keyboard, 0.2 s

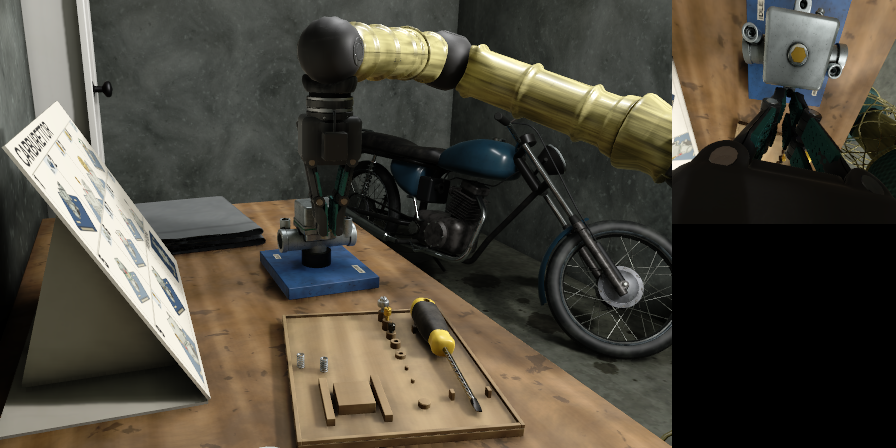R -8 236 818, 0 100 0, 98 0 19, 8. Camera 1164, 0 28 96, 100 -1 0

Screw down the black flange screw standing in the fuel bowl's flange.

> d1 q2 z15
